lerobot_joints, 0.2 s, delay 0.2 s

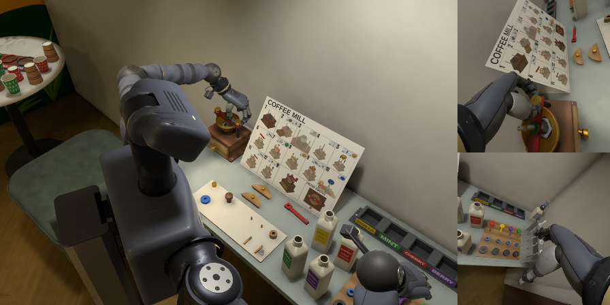R joints 73 84 -55 131 -106 79 -133, 441 -329 1140, 0 0 -100, 100 0 0, 96, tips 15 -12 123, 21 106 124, 4 106 125, -13 107 122, -28 104 102. L joints 71 86 -87 80 125 -52 -61, 479 527 966, 0 -1 -100, -78 62 0, 18, tips 16 -30 124, 24 -63 126, 6 -63 125, -10 -41 64, -21 -39 57. Torso joints 757. Base. Camera -23 -544 1939, 28 66 -70, 91 -41 -1
{"right_j1.pos": 73.1, "right_j2.pos": 84.5, "right_j3.pos": -55.4, "right_j4.pos": 131.1, "right_j5.pos": -106.2, "right_j6.pos": 78.7, "right_j7.pos": -133.2, "right_grip.pos": 100, "right_thumb_x.pos": 14.9, "right_thumb_y.pos": -12.0, "right_thumb_z.pos": 123.1, "right_index_x.pos": 21.1, "right_index_y.pos": 105.6, "right_index_z.pos": 124.2, "right_middle_x.pos": 3.9, "right_middle_y.pos": 106.3, "right_middle_z.pos": 125.3, "right_ring_x.pos": -12.5, "right_ring_y.pos": 106.7, "right_ring_z.pos": 121.6, "right_little_x.pos": -28.1, "right_little_y.pos": 104.4, "right_little_z.pos": 102.2, "left_j1.pos": 71.1, "left_j2.pos": 85.7, "left_j3.pos": -86.8, "left_j4.pos": 79.5, "left_j5.pos": 125.2, "left_j6.pos": -51.6, "left_j7.pos": -60.6, "left_grip.pos": 19, "left_thumb_x.pos": 15.8, "left_thumb_y.pos": -30.0, "left_thumb_z.pos": 123.7, "left_index_x.pos": 24.0, "left_index_y.pos": -63.2, "left_index_z.pos": 125.6, "left_middle_x.pos": 6.3, "left_middle_y.pos": -63.5, "left_middle_z.pos": 125.0, "left_ring_x.pos": -9.7, "left_ring_y.pos": -40.6, "left_ring_z.pos": 64.2, "left_little_x.pos": -21.2, "left_little_y.pos": -39.3, "left_little_z.pos": 57.5, "t1.pos": 757.4, "forward.pos": 0.0, "left.pos": 0.0, "turn_left.pos": 0.0}

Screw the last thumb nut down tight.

{"right_j1.pos": 73.1, "right_j2.pos": 84.5, "right_j3.pos": -55.4, "right_j4.pos": 131.2, "right_j5.pos": -106.2, "right_j6.pos": 78.8, "right_j7.pos": -133.1, "right_grip.pos": 100, "right_thumb_x.pos": 14.9, "right_thumb_y.pos": -12.0, "right_thumb_z.pos": 123.1, "right_index_x.pos": 21.1, "right_index_y.pos": 105.6, "right_index_z.pos": 124.3, "right_middle_x.pos": 3.9, "right_middle_y.pos": 106.3, "right_middle_z.pos": 125.3, "right_ring_x.pos": -12.6, "right_ring_y.pos": 106.7, "right_ring_z.pos": 121.6, "right_little_x.pos": -28.1, "right_little_y.pos": 104.3, "right_little_z.pos": 102.2, "left_j1.pos": 70.6, "left_j2.pos": 80.6, "left_j3.pos": -84.6, "left_j4.pos": 70.1, "left_j5.pos": 129.5, "left_j6.pos": -64.5, "left_j7.pos": -78.7, "left_grip.pos": 2, "left_thumb_x.pos": 17.3, "left_thumb_y.pos": -55.4, "left_thumb_z.pos": 114.2, "left_index_x.pos": 22.0, "left_index_y.pos": -48.1, "left_index_z.pos": 120.5, "left_middle_x.pos": 5.3, "left_middle_y.pos": -52.0, "left_middle_z.pos": 120.1, "left_ring_x.pos": -9.6, "left_ring_y.pos": -40.6, "left_ring_z.pos": 60.0, "left_little_x.pos": -20.5, "left_little_y.pos": -39.6, "left_little_z.pos": 54.6, "t1.pos": 757.4, "forward.pos": 0.0, "left.pos": 0.0, "turn_left.pos": 0.0}
